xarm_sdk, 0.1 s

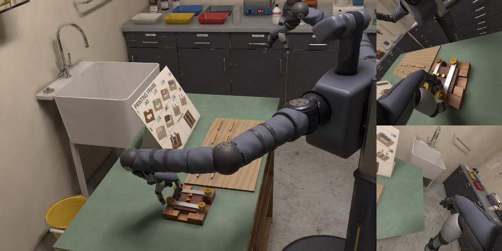R 538 -246 292, 0 0 -100, 100 0 0, 96, tips 15 -12 123, 21 106 124, 4 106 125, -13 107 122, -28 104 102. L 311 619 58, -1 1 -100, 20 98 1, 31, tips 16 -24 125, 24 -70 125, 5 -70 125, -10 -42 59, -22 -41 53. Base. Camera -607 1228 966, 68 -54 -50, -65 -75 -8
right.set_servo_cartesian([537.9, -246.4, 292.4, -179.9, 0.0, 90.0])
right.set_gripper_position(850)
right.move_thumb(14.9, -12.0, 123.1)
right.move_index(21.1, 105.6, 124.2)
right.move_middle(3.9, 106.3, 125.3)
right.move_ring(-12.5, 106.7, 121.6)
right.move_little(-28.1, 104.4, 102.2)
left.set_servo_cartesian([311.0, 618.9, 58.3, 179.6, -0.9, 168.5])
left.set_gripper_position(279)
left.move_thumb(15.7, -23.5, 124.6)
left.move_index(23.8, -70.1, 125.4)
left.move_middle(5.3, -69.9, 125.1)
left.move_ring(-10.0, -42.3, 58.6)
left.move_little(-21.9, -40.6, 53.1)
base.move(0.0, 0.0, 0.0)

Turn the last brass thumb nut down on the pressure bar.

right.set_servo_cartesian([537.1, -246.7, 292.6, -180.0, 0.0, 90.0])
left.set_servo_cartesian([310.3, 619.4, 59.1, 179.4, -0.2, 196.5])
left.set_gripper_position(294)
left.move_thumb(15.0, -22.5, 124.6)
left.move_index(23.8, -71.0, 125.4)
left.move_middle(6.4, -70.1, 125.2)
left.move_ring(-10.0, -40.7, 63.7)
left.move_little(-20.8, -39.2, 57.5)
base.move(0.0, 0.1, 0.0)
